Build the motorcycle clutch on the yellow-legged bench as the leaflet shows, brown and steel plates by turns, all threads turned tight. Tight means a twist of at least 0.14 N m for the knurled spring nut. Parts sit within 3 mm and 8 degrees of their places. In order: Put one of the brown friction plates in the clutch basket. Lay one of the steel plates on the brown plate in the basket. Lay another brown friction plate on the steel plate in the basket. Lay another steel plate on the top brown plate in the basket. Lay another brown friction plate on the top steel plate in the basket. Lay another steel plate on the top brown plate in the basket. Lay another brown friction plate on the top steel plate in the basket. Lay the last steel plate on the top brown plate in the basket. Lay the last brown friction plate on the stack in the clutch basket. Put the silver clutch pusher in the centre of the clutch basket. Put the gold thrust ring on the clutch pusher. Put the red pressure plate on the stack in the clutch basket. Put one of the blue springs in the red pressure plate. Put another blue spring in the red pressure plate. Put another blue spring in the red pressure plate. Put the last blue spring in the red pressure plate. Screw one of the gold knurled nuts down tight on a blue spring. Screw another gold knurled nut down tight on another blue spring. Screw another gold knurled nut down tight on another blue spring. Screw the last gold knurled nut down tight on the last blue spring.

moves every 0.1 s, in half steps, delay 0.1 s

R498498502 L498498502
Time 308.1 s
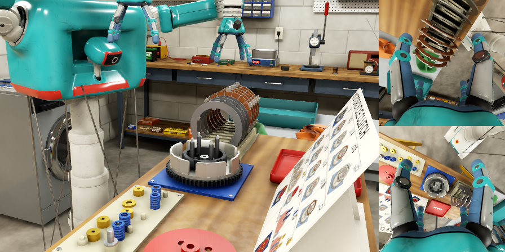C516 R468508479501600500565499576126t500427623i572500623m500572623r428500623e398435464 L535525550500600501435500424126t500573623i573500623m500427623r427500623e537483621

B501500504
B503500516
B506500533
R500496502 B509501547
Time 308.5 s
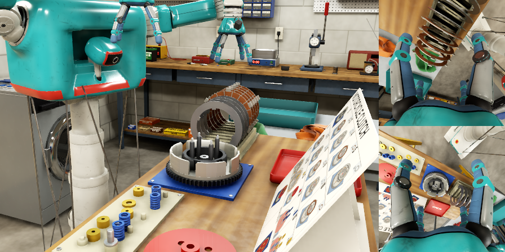C516 R472508481501600500562499579126t500427623i572500623m500572623r428500623e404435463 L536525555500600501438501421126t500573623i573500623m500427623r427500623e535483625

L502498504 B512503557
B514504563
R502498502 B515506564
R500498502 B515508559
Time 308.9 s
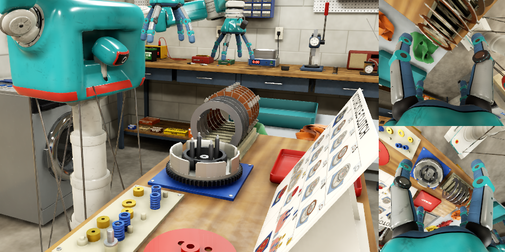C516 R492508491500600500544500590126t500427623i572500623m500572623r428500623e429435459 L539525577499600501456500410126t500573623i573500623m500427623r427500623e523483646

B514511549
B511513538
B509515525
L498496498 B506517515
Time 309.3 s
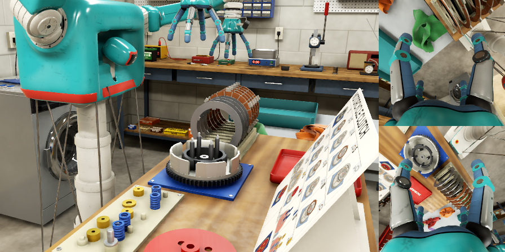C516 R508508501500600500528500596126t500427623i572500623m500572623r428500623e451435459 L539525594499600501472500404126t500573623i573500623m500427623r427500623e512483659

R496498498 L498496498 B502518503
R494496498
hold
hold
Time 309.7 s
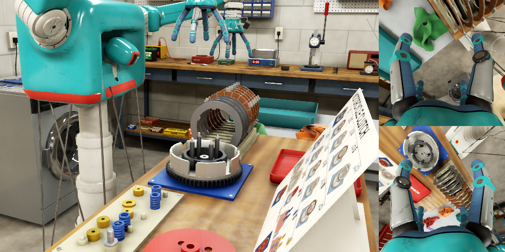C516 R507508501500600500528499596126t500427623i572500623m500572623r428500623e451435459 L539525593499600501472500404126t500573623i573500623m500427623r427500623e513483659

R500498502
hold
hold
hold
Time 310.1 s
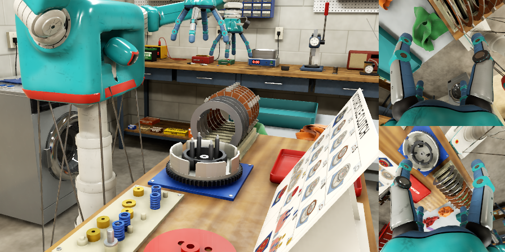C516 R507508501500600500528499596126t500427623i572500623m500572623r428500623e451435459 L539525593499600501472500404126t500573623i573500623m500427623r427500623e512483659

B500500500
Li502500499r498500499
Li509500496r491500496
Li514500492r486500492
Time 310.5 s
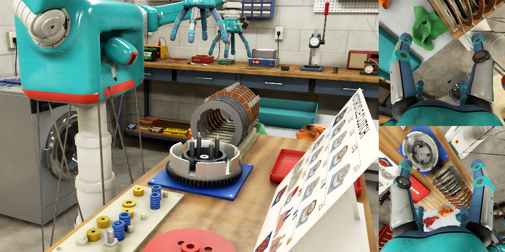C516 R507508501501600500528500596126t500427623i572500623m500572623r428500623e450435459 L539525594499600501472500404126t500573623i575500622m500427623r425500622e512483659

Li515500491r485500491
Li516500489r487500491
Lr488500491
Lr492500494
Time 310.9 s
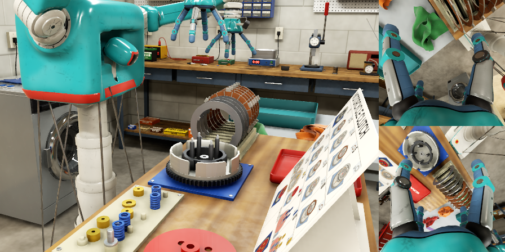C516 R507508501500600500528500596126t500427623i572500623m500572623r428500623e451435459 L539525594499600501472500404126t500573623i594500611m500427623r408500612e512483659

Lr496500497
R498498498 L500498498t500498500i501500499m500502500r498500499
R495498492 L498496496t500490500m500510500
R491500485 L497496492t500488500m500512500
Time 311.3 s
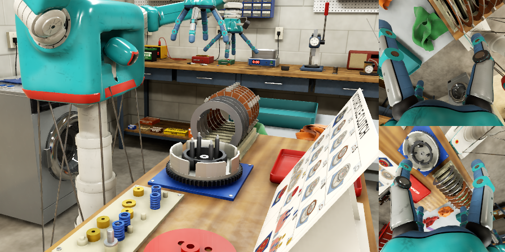C516 R507508500500600500528500596126t500427623i572500623m500572623r428500623e450435459 L539525593499600501472500404125t500569623i596500609m500431624r403500608e512483658

R486504471500498500500 L497496480t500489500m500511500
R480506453500496500500 L496494470t500492500m500511500
R478508442500492500500 L495492460500502500500t500494500m500511500
R475510438500488500500 L494492452t500495500m500511500
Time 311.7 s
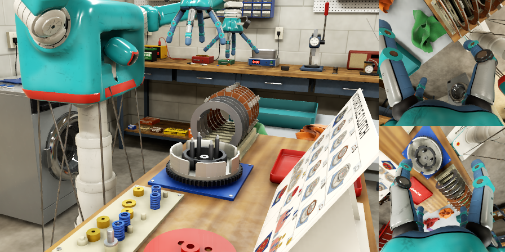C516 R504510491501600500525500597126t500427623i572500623m500572623r428500623e446436451 L539524587499600501471500404098t500556624i596500609m500445624r405500610e515483653

R473510438500486500500 L494492448500502498500t500495500m500511500
R473510438500484500500 L494492450t500494500m500511500
R473510436500482500500 L494492450500502500500t500493500m500511500
R475510438500482500500 L494492450498504500500t500492500m500512500
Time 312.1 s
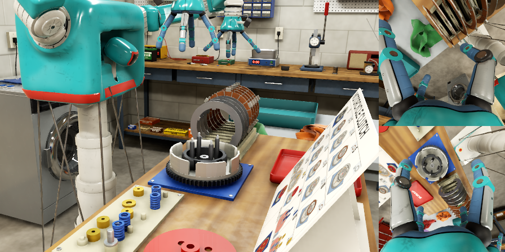C516 R498512477501600501513499599126t500427623i572500623m500572623r428500623e438439440 L538523576500600501470501405078t500549624i596500609m500458624r405500610e520482643

R475510438498484500500 L494492450t500492500m500512500
R475510438498484500500 L492492450500502500500t500492500m500513500
R473510438500482502500 L492492450500502500500t500489500m500513500
R473510438500482502500 L494492450500504498500t500488500m500513500
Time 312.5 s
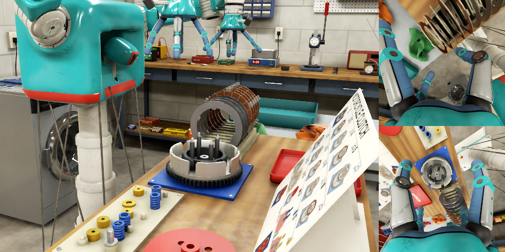C516 R493515463500600500500500600126t500427623i572500623m500572623r428500623e430444430 L537522564499600500468500405053t500539624i596500609m500472624r405500610e522482633

R475510438500484500500e463534461 L494492450t500487499m500514499
R475508438500484500500e461536461 L494492452500502500500t500487499m500507499
R475508438500484500500 L494494450500502500500t500487499m500506499
R475510438498484500500 L494496450498504498500t500488500m500504500
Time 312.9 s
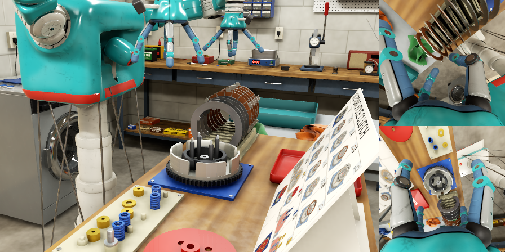C516 R488518449500600501487499599126t500427623i572500623m500572623r428500623e421452422 L537521553500600501466501406026t500523623i596500609m500483623r405500610e524481622

R473510440498486500500 L494504452t500495500m500502499
R476508442500488500500 L495512454500504500500t500493496i498500502m500515493r501500500
R478508448500492500500e468532478 L495524462t500496500i501500500m500502500r499500499
R483506455500496500500 L496536472t500492496i499500501m500511494r499500499
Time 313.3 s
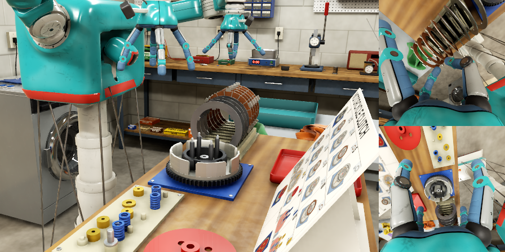C516 R483520436500600500478500598126t500427623i572500623m500572623r428500623e413458417 L536524543500600501464501407008t500514621i596500609m500492620r407500611e524482613

R488502469 L497540484t500484491i497500502m500520486r501500500
R491500483 L498538494t500501502i501500499m500495503r497500497
R493500492 L498532498t500500501i500500499m500500501r499500499
L498524500t500507504i502500499m500489506
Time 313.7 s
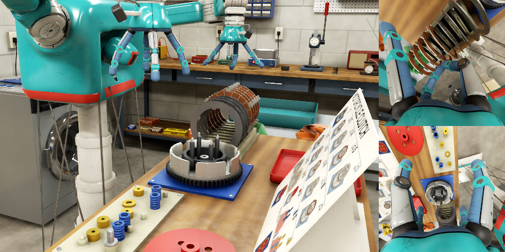C516 R482521431500600500477500597126t500427623i572500623m500572623r428500623e410461416 L536533541500600501464500407002t500510621i593500612m500495620r408500612e525487611

L498516500t500503502i503500497r496500496
L498508500
L498502500
hold
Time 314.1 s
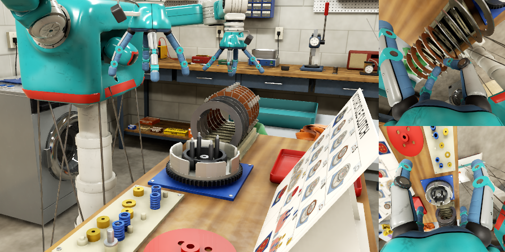C516 R482521431500600500477500597126t500427623i572500623m500572623r428500623e411460416 L536536541500600500464500407012t500513623i595500609m500488623r408500612e525489612

Li501500499
hold
hold
hold
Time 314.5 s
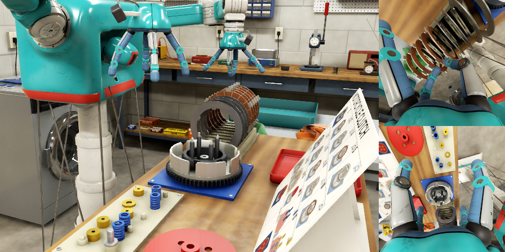C516 R482521431500600500477500597126t500427623i572500623m500572623r428500623e411460416 L536536541500600500464500407012t500513623i596500608m500487623r408500612e525489612

L498496502
R496494500 L498494502
hold
R498496502500498500500
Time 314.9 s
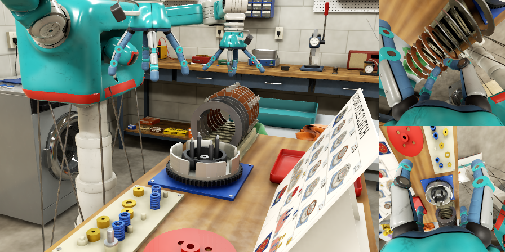C516 R481521431500600500477500597126t500427623i572500623m500572623r428500623e410461416 L536536541500600500464500407012t500513623i596500608m500487623r408500612e525488612

hold
R498498500
L496502500
L492514499
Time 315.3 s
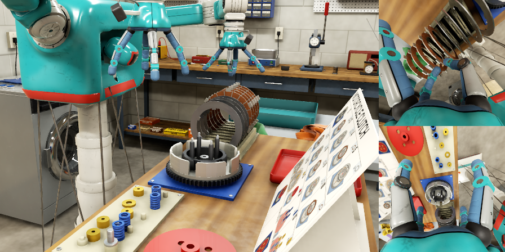C516 R481521431500600500477500597126t500427623i572500623m500572623r428500623e410460416 L536536541500600500464500407012t500513623i596500608m500487623r408500612e525489612

L490528495498502500500
L488540495
L488542495
L490536497
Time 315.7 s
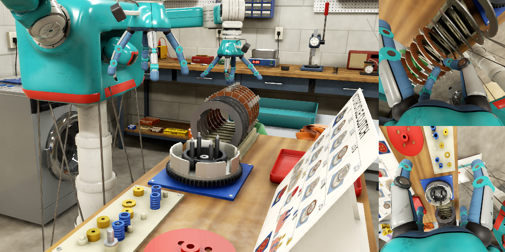C516 R481521431500600500477500597126t500427623i572500623m500572623r428500623e410461416 L534544540500600500463500407012t500513623i596500608m500487623r408500612e525493611

L494530498
L496524500
L498516500e500498500
L498508500e498466496
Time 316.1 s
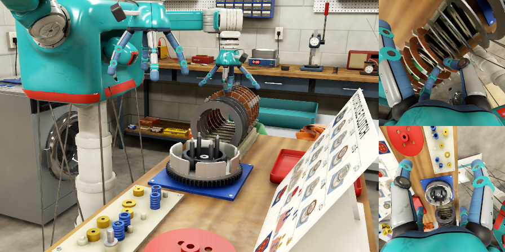C516 R481521431500600500477500597126t500427623i572500623m500572623r428500623e410460416 L533550539500600500463500407012t500513623i596500608m500488623r408500612e525495611

Le495442492
Le491434493
Le487430489
L500496504m500498501e485434485
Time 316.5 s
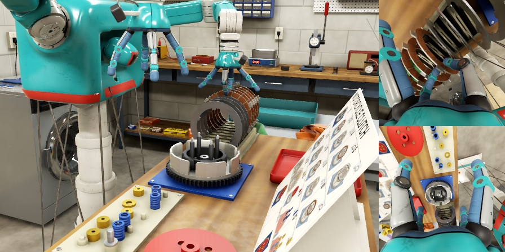C516 R481521431500600500477500597126t500427623i572500623m500572623r428500623e410461416 L533550539500600500463500407011t500513623i596500608m500488622r408500612e523481609

L500498504e483440481
Lm500497501e480444477
Lm500496502e476444474
L500498504e474446470
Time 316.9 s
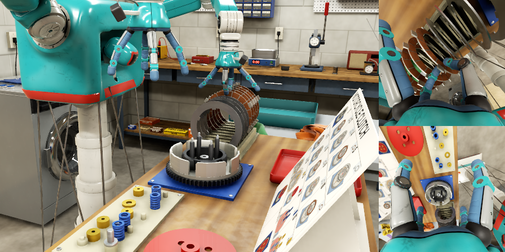C516 R481521431500600500477500597126t500427623i572500623m500572623r428500623e410461416 L533550539500600499463499407010t500513623i596500608m500489622r408500612e519468604

L500498504502500500500m500495502e474454468
Le471458466
L500500504500500500500t500495500m500502501e472462468
Lm500503501e483478483
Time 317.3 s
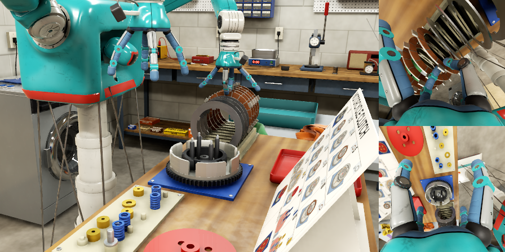C516 R481521431500600500477500597126t500427623i572500623m500572623r428500623e410461416 L533550539500600500463500407008t500512623i596500608m500490622r408500612e512458597

L498498504t500495500m500503501
Lt500495500m500505500
Lt500495500m500505500
L498498500t500494496i499500501m500510494
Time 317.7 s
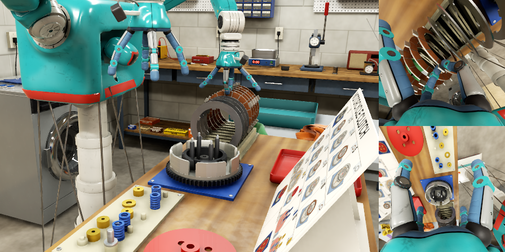C516 R481521431500600500477500597126t500427623i572500623m500572623r428500623e410461416 L533550540500600500463500407001t500507624i596500608m500493624r408500612e512457597

L498498502t500484488i497500503m500525480r499500499
Lt500475478i495500504m500535464r501500501
Lt500474478i495500504m500535464r503500503
Li495500504r504500503
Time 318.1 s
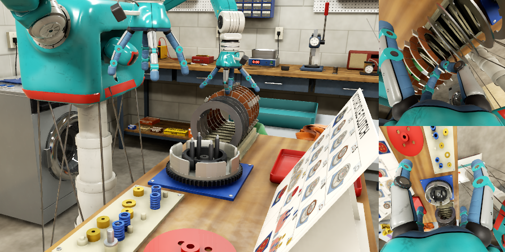C516 R481521431500600500477500597126t500427623i572500623m500572623r428500623e410461416 L533550540500600500463500407000t500506622i592500612m500495622r410500614e512457597

L498492502i495500504r504500503
L498472502i494500504r504500503
L500444500i494500504
L500412500i494500504
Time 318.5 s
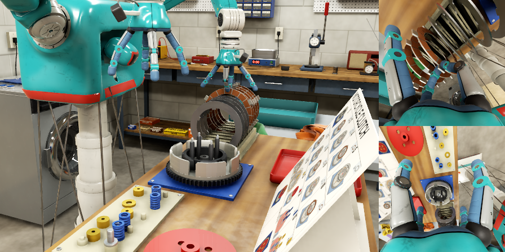C516 R481521431500600500477500597126t500427623i572500623m500572623r428500623e410461416 L533545540500600500463500407000t500505622i586500616m500495622r414500617e511455599

L498396500i494500503m500535465
L498388500i494500503
L498390496498498500500i495500503e473460518
L493396488484498501500i495500503e476464530
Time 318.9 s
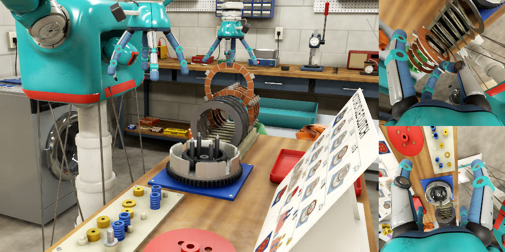C516 R481521431500600500477500597126t500427623i572500623m500572623r428500623e410461416 L533522540500600499463499407000t500505622i579500620m500495622r415500618e506446604

L486408479468500502500e487474547
L482442471456500505500e502492558
L481476465448500508500e515510561
L479500461446500508500
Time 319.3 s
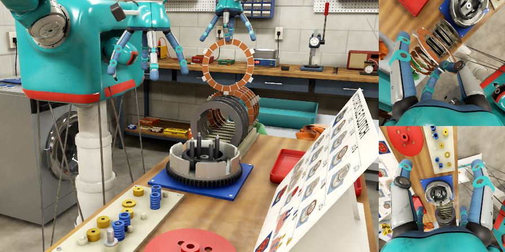C516 R481521431500600500477500597126t500427623i572500623m500572623r428500623e410460416 L530509533497595468464469412000t500505622i576500622m500495622r415500618e505444615

L477512458444500506500
L475522456444496504500
L473528456444492504500
L468536454446486504500
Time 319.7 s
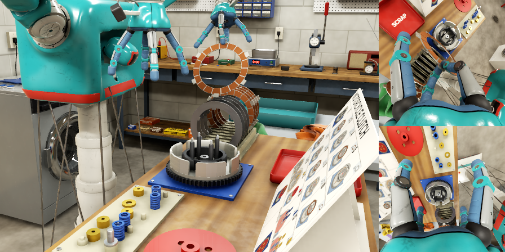C516 R481521431500600500477500597126t500427623i572500623m500572623r428500623e410461416 L525513522496574433468435431000t500505622i576500622m500495622r415500618e511451625

L462544453448480504500
L459550455452476504500e495490434
L461550457458472503500e498500414
L463554457460466501500e513534401
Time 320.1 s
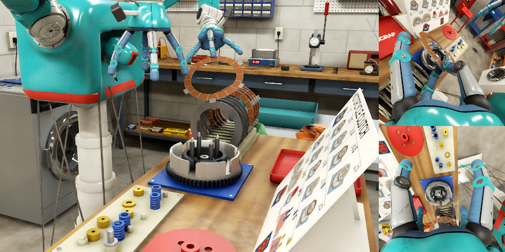C516 R481521431500600500477500597126t500427623i572500623m500572623r428500623e410461416 L517524511508546412481414453000t500506622i576500622m500495622r415500618e511452613

L460560453462460501500e520566388
L458566449464456503500
L456566445464456503500
L454566443464456501500
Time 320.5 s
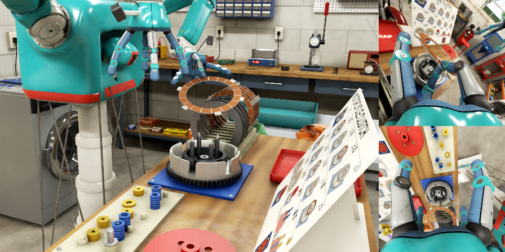C516 R481521431500600500477500597126t500427623i572500623m500572623r428500623e410461416 L509539500536523409494404474000t500506622i576500622m500495622r415500618e515471587

L453566441464456501500e469650384
L460572449468462502500e455648407
L467578460472472502500e460654449
L480564479482482499500e477630490
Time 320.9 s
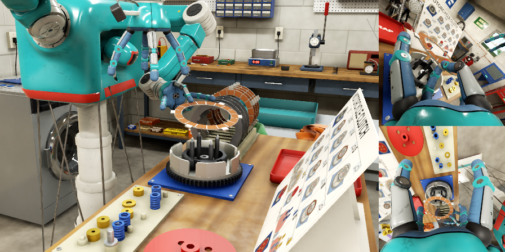C516 R481521430500600500477500597126t500427623i572500623m500572623r428500623e410461416 L501556489560504420500400495000t500506622i576500622m500496622r415500618e507504568

L494538494490492499500e491586511
L498520500e497544510
L498508500498500500500
hold
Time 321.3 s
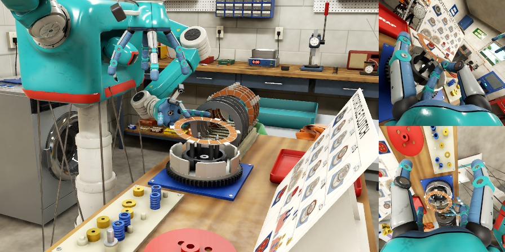C516 R481521431500600500477500597126t500427623i572500623m500572623r428500623e410460416 L500562488563500422500400500000t500506622i576500622m500496622r415500618e506516570

hold
L496508500502498500500
L494522498504494502500
L492530499504492504500e486540501
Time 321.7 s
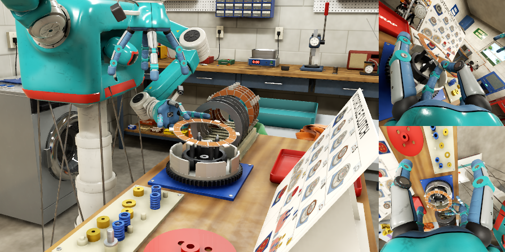C516 R481521431500600500477500597126t500427623i572500623m500572623r428500623e410460416 L500565488564502424501400498000t500506622i576500622m500496622r415500618e505519569

L492532501504492504500e489550509
L494532502502494502500e488540507
L498528500e488528503
L498526500e491532509
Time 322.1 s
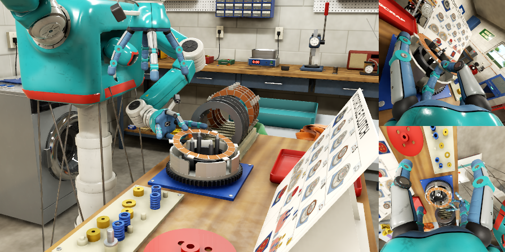C516 R481521431500600500477500597126t500427623i572500623m500572623r428500623e410461416 L499572488568504427502400496000t500506622i576500622m500496622r415500618e502527570

L498528500e491538517
L500528500e491532513
L498526500
L496522500
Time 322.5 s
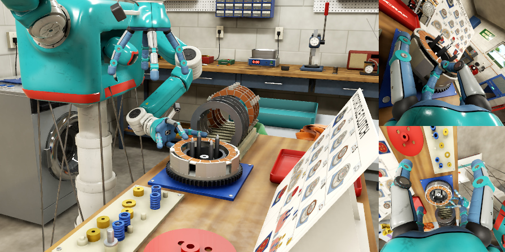C516 R481521431500600500477500597126t500427623i572500623m500572623r428500623e410461416 L499579488568504427502400496000t500506622i576500622m500496622r415500618e500534572

L496516500
L496508500
hold
hold
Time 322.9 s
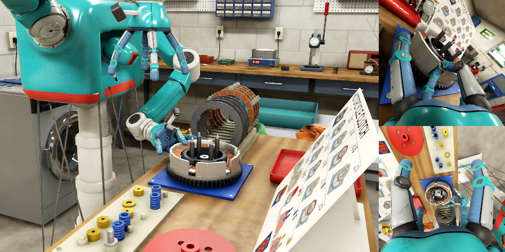C516 R481521431500600500477500597126t500427623i572500623m500572623r428500623e410461416 L499581488568504427502400496000t500506622i576500622m500496622r415500618e499536572

hold
L498498500498500498500t500486491m500520486
L496498500496500496500t500501500m500501500e497514508
Lt500501500m500499500
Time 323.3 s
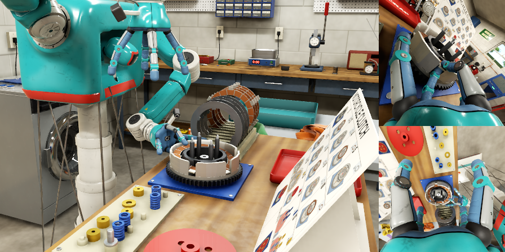C516 R481521431500600500477500597126t500427623i572500623m500572623r428500623e410461416 L499582488568502427501400498000t500507623i576500622m500495623r415500618e498537573

L496498502t500502500m500497500
L493500509t500502499m500496499e501510510
L485504517t500503499m500496500e499518516
L482506523m500496500
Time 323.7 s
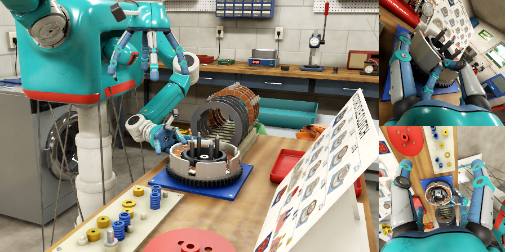C516 R481521431500600500477500597126t500427623i572500623m500572623r428500623e410461416 L498582490568502427501400498005t500510622i576500622m500492622r415500618e498539575

L480498526t500501500m500497500
L485466519506504502500t500499500
L493432513514506501500t500500501i509500495m500498500r495500497
L501408510520510500500i512500493r492500494
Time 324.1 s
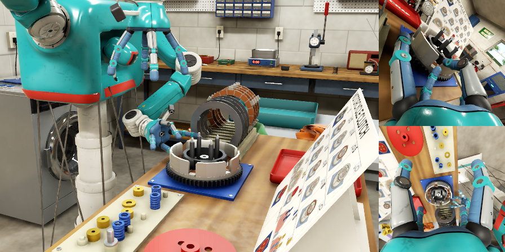C516 R481521431500600500477500597126t500427623i572500623m500572623r428500623e410461416 L494576494566506425501400493009t500511623i577500622m500489622r415500617e503535577

L505398508526514500500t500502501i512500493m500499501
L511402511534522499500t500501500i511500492m500499501r496500497e560382522
L515418515540528499500t500501500i510500493r496500497e554366530
L521434518542532497500i508500494r496500497
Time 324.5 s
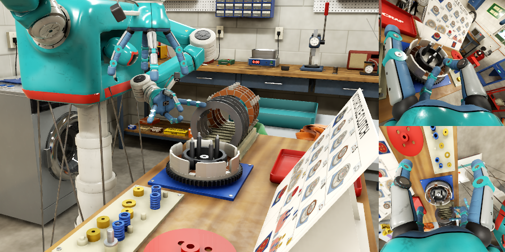C516 R481521431500600500477500597126t500427623i572500623m500572623r428500623e410461416 L496556496553526419498405469012t500512623i591500613m500487623r408500613e516510582

L523448518542534497500
L523456516544534499500r497500497
L525458516544532499500
L525460516544532497500i501500499
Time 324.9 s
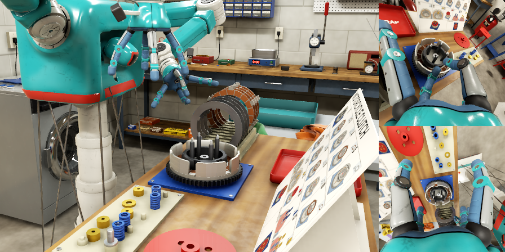C516 R481521431500600500477500597126t500427623i572500623m500572623r428500623e410461416 L501546500533551421485420442012t500513623i595500609m500487623r405500609e519480592

L525462518544534497500e451350510
L523462518544532499500e419344488
L523464516544530501500
L523474514544524501500
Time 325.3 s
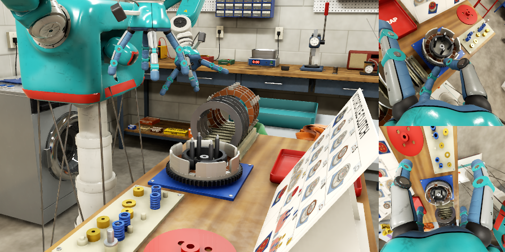C516 R481521431500600500477500597126t500427623i572500623m500572623r428500623e410461416 L506539504515574435467442426012t500513623i595500610m500487623r404500609e503448589

L527478512542518499500e313414384
L521480510532512500500
hold
L502498506
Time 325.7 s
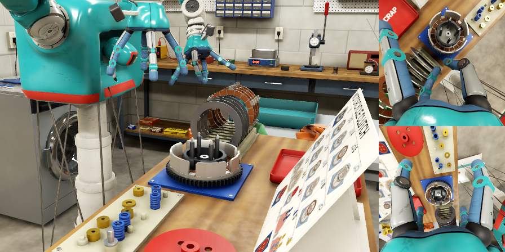C516 R481521430500600500477500597126t500427623i572500623m500572623r428500623e410461416 L509536506510587452459459418012t500513623i595500610m500487623r404500609e475437572

hold
hold
hold
hold
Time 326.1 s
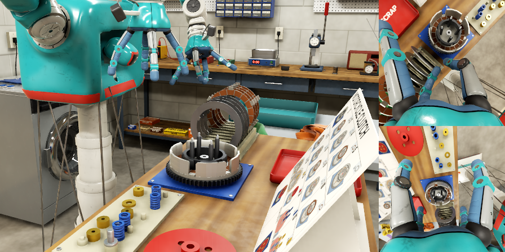C516 R481521431500600500477500597126t500427623i572500623m500572623r428500623e410461416 L510536506510587452460459418012t500513623i595500610m500487623r404500609e475437572

hold
L494500498500502502500
L484502495502504506500
L473504492503508510500e510504499
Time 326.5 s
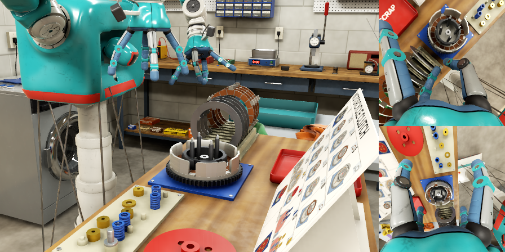C516 R481521431500600500477500597126t500427623i572500623m500572623r428500623e410461416 L508537506507587452459459419012t500513623i595500610m500487623r404500609e475437572

L465506491503510512500e521506506
L459508493503512516500e525508506
L451508494505514520500e524512504
L450506496507516519500e529514506
